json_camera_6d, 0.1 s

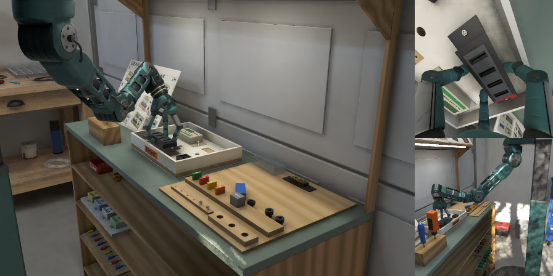R -155 -3 1529, 1 95 33, -88 -14 45, 67, tips 0 -39 151, 42 24 152, -33 19 151. Base. Camera 1389, -1 -95 -32
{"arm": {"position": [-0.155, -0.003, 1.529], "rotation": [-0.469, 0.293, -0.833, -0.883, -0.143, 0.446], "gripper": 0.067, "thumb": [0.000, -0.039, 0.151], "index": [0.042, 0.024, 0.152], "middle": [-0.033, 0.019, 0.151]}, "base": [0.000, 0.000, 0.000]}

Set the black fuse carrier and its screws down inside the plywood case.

{"arm": {"position": [-0.155, 0.007, 1.532], "rotation": [-0.468, 0.299, -0.831, -0.883, -0.130, 0.451], "gripper": 0.053, "thumb": [0.000, -0.040, 0.151], "index": [0.032, 0.018, 0.151], "middle": [-0.031, 0.018, 0.151]}, "base": [0.000, 0.000, 0.001]}
